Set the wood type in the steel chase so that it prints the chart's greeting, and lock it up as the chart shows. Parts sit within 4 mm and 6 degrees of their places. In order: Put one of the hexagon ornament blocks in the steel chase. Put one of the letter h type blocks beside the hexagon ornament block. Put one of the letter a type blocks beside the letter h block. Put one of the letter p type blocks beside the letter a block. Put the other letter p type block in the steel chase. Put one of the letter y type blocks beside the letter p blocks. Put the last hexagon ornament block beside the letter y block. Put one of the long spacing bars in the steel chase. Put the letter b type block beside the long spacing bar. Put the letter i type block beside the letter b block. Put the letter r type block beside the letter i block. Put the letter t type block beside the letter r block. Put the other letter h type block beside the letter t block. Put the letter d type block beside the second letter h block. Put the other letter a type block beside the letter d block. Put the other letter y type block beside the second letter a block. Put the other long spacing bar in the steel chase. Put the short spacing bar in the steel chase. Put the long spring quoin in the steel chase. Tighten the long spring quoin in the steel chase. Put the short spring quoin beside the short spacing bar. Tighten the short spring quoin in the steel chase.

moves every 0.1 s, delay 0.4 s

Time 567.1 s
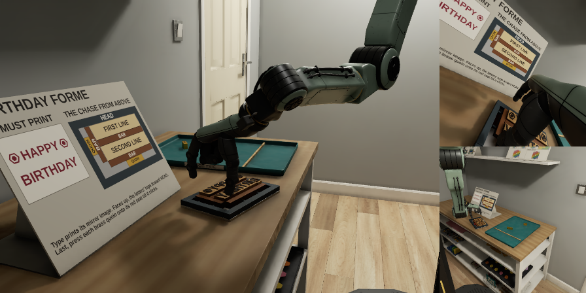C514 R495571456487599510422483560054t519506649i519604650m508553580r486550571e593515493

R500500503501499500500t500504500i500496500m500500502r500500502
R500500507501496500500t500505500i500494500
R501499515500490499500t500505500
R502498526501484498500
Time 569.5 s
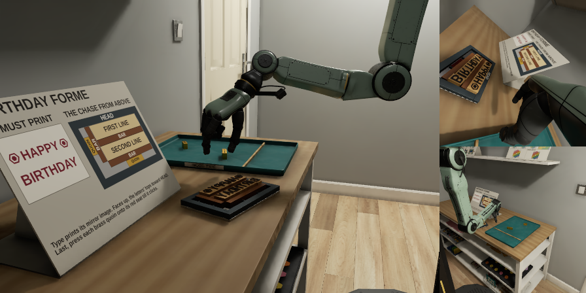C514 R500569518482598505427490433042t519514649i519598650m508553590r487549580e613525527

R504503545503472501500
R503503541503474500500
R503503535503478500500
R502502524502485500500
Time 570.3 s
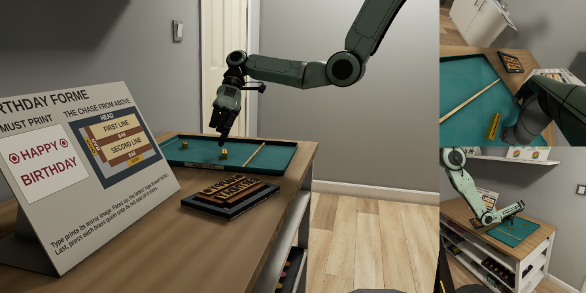C514 R503571552475597496493495400042t519514649i519598650m508553590r487549580e590517544

hold
R501505500501501500500
R503510500
R503516500
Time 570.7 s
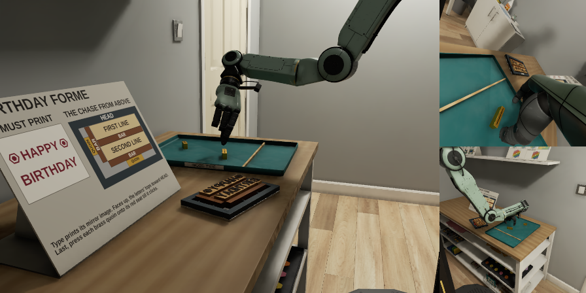C514 R504571556475597495502495400042t519514649i519598650m508553590r487549580e587515547

R502520500
R501518500
R500512500
R500506500
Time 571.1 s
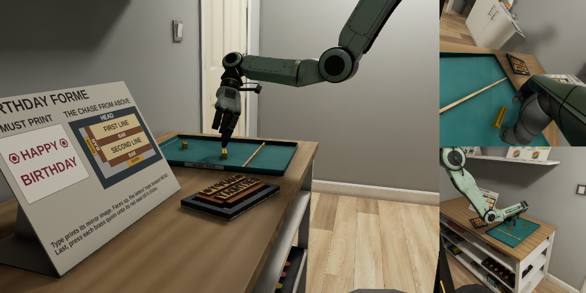C514 R505574556476597496501496400042t519514649i519598650m508553590r487549580e588515546

hold
hold
hold
Rt500504500i500496500
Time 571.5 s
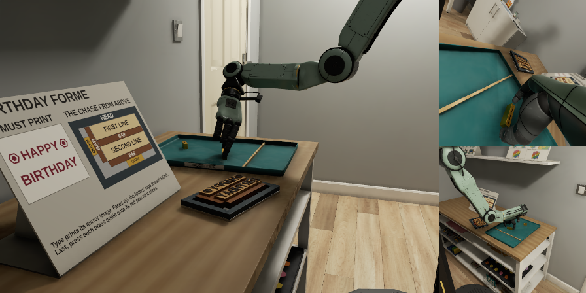C514 R505581556476597496501496400042t519514649i519598650m508553590r487549580e587515547

Rt500505500i500495500
Rt500505500i500495500
Rt500504500i500495500
Rt500504500i500495500
Rt500499500i500495500
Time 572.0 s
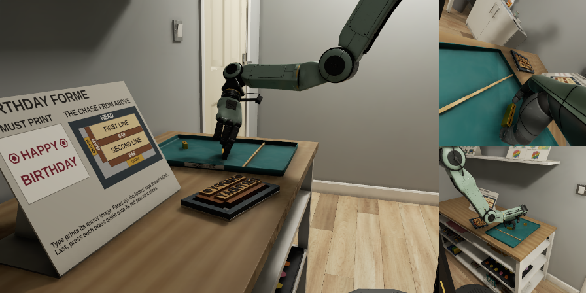C514 R505581556476597496501496400041t519515649i519597650m508553590r487549580e588515547

Rt500502500i500497500
Rt501506499i501494499m500500497r500500497
Rt501511499i501492499m500499496r500500496
Ri501492499
R500496500t500512499i501490499m500500496r500500497
R500490500m500500496r500500497
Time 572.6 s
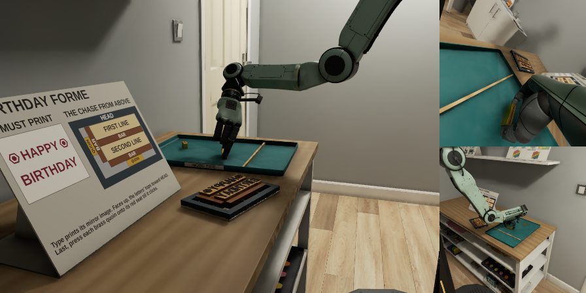C514 R505581556476597496501496400034t519518649i519591650m508552590r487549580e588515547

R500482499m500500496r500500497
R500476497500501500500m500500496r500501497
R501478488500503499500t501510499m500500496r500501497
R504487475500505498500
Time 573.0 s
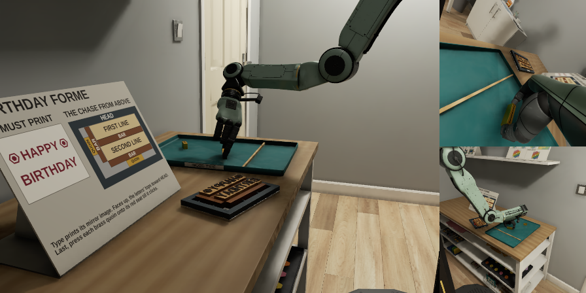C514 R505581556476597496501496400032t520520649i520591650m508552585r487549575e588515547

R506495463500507497500m500501497r500501497
R506497453499509496500
R507498449499510496500
R508499449499510497500m500501498r500501498
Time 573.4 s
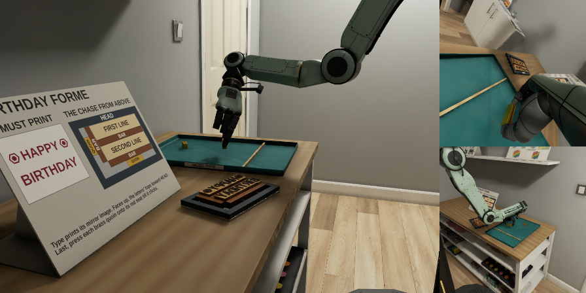C514 R505571552476597497498497400032t519521649i519591650m508552579r487550571e591517543

R508499449498510497500
R508500449498510497500
R508501449498511497500
R507501449498511497500
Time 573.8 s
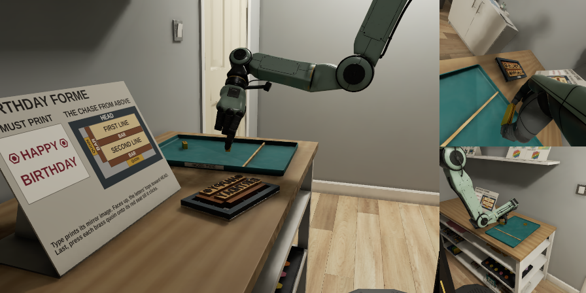C514 R508570531482598500484497401032t520521649i519591650m508553577r487551569e601522533

R507501449498510498500
R508502449498510498500
R508504449497510497500
R507504449497510497500
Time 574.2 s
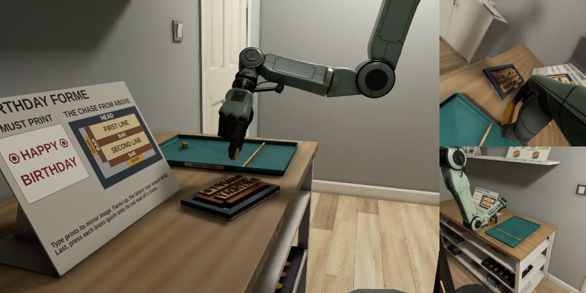C514 R512570508488599501467497406033t520521649i519591650m508554575r487551567e609524526

R507504451497510498500
R507504453497509498500
R506503461498508498500
R503502473498506499500
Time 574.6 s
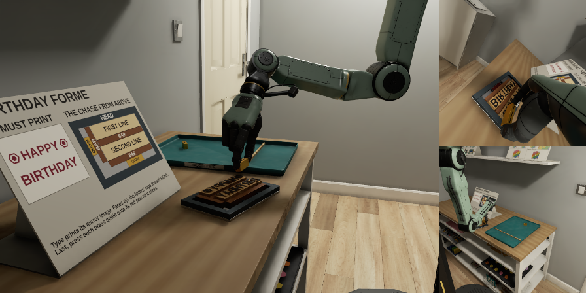C514 R515571486493600501453497412033t520521649i519591650m508554575r487551567e615525523

R501501485
hold
hold
hold
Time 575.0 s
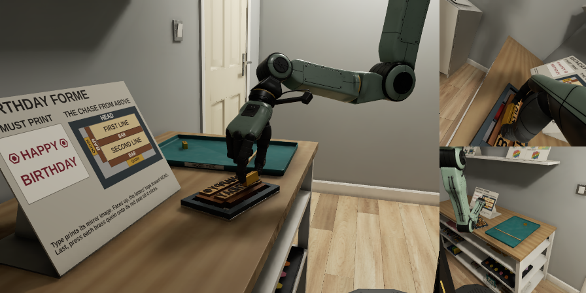C514 R518573467496600499441497419033t520521649i519591650m508554575r487551567e616525520

hold
R500502500499501500500
R500505500
R501509500500501500500
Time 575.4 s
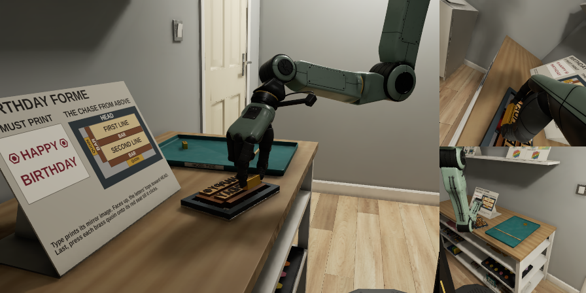C514 R518573464496600498440496420033t520521649i519591650m508554575r487551567e616525520

R501510501
R500508501500501501500
R498505501
R498502501501500501500
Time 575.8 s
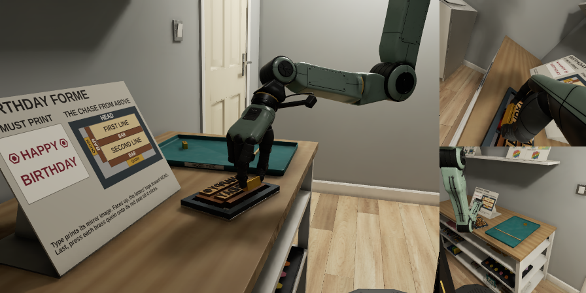C514 R518575464496600497439495421033t520521649i519591650m508554575r487551567e616525521

R498500501502500502500
R500500500503500505500
R503501498505501508500
R504501498507501509500
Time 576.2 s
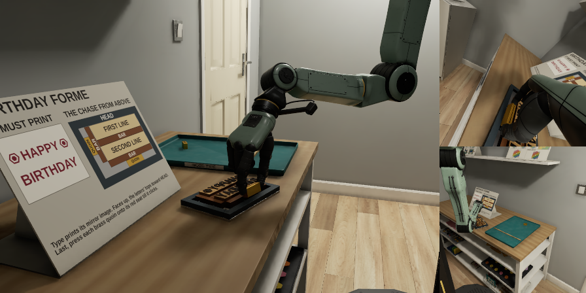C514 R518578464496600497439495421033t520521649i519591650m508554575r487551567e617525521

R503501498507500509500
R503502498506500507500
R503502498504501505500
R501501499502501503500
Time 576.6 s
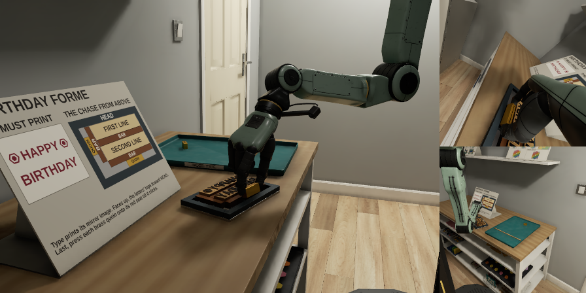C514 R518578464487599504438495421033t520520649i520591650m508554575r487551567e621525522

R500502500500500501500t499511498
R500502500
R500502500499500499500
hold
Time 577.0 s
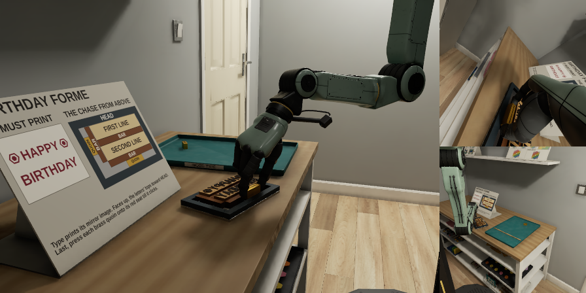C514 R519579464478597512438495421033t520520649i520591650m508554575r487551567e623525522

hold
hold
Rt500505499i501495499
Rt501500500i500499500
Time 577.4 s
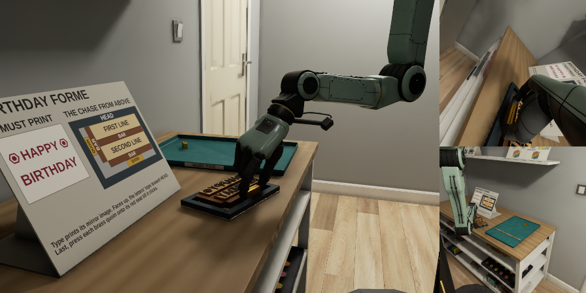C514 R519580464478597511438495421033t519521649i520591650m508554575r487551567e623525522

Rt500499500i500501500
hold
Rt500499500i500501500
Ri500501500
Rt500497500i500504500
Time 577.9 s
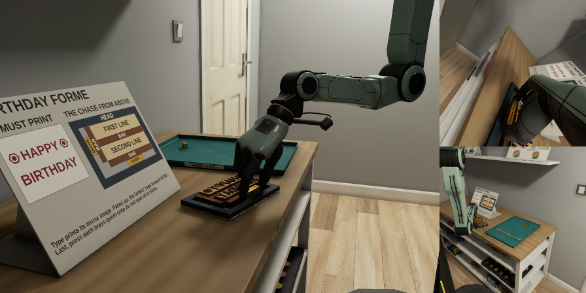C514 R519580464478597511438495421034t520519649i520592650m508554575r487551567e623525522

Ri500503500
Rt500498500m500499503r500499502
Rm500499507r500499506
R500498500m500501508r500499508
